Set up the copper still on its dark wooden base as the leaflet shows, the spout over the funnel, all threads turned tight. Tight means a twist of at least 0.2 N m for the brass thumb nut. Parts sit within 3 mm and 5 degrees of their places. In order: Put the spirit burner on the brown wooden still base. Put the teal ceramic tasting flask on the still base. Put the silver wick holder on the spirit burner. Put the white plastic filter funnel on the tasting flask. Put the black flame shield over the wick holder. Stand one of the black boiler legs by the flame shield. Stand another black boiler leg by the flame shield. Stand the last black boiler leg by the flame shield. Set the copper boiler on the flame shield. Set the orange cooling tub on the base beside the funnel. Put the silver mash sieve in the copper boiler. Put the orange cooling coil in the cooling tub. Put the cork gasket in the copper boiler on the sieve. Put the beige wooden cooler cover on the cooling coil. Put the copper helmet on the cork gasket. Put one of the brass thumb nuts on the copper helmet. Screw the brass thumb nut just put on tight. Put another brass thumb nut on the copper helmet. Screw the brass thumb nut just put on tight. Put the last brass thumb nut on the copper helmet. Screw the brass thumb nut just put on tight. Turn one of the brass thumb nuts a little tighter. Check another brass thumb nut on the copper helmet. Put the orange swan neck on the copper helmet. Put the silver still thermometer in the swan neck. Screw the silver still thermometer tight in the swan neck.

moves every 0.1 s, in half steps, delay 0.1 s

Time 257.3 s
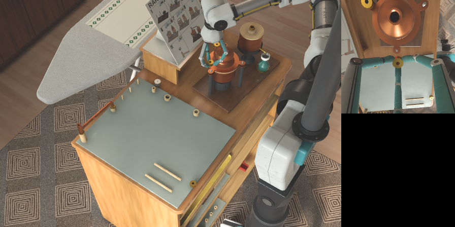C554 R522845557499600499531500405020t500484698i514508698m486508699e609743546

Re496510501
hold
Ri486490495
hold
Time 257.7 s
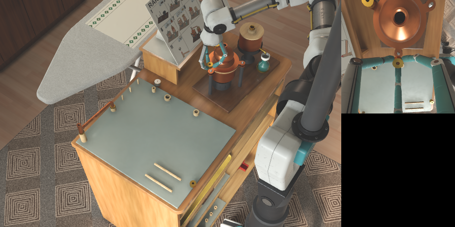C554 R522848558499600500531500405020t500484698i514508698m486508699e609744546

hold
R506506499
R510514502
R512520504
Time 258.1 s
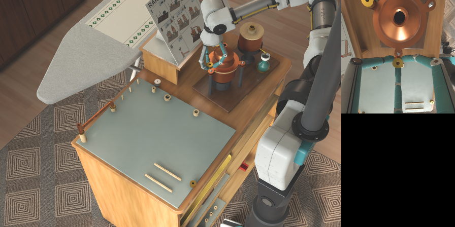C554 R522849558499600500531500405020t500484699i514508699m486508699e609745546

R511522506
R508520503500500498500
R504516501
R502512498
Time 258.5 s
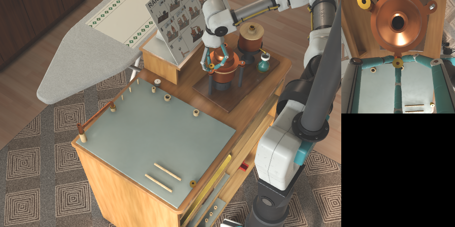C554 R524852559499600500531500405020t500484699i514508699m486508699e609746546

R501510496
R501508496
hold
hold
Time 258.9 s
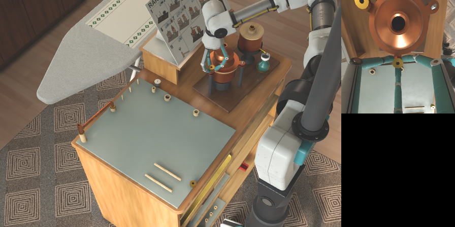C554 R524854559500600500531500405020t500484699i513508699m486508699e608747546

hold
R499496496510510491500
R495496493521522483500i487491495m513490495
R491498490530530477500
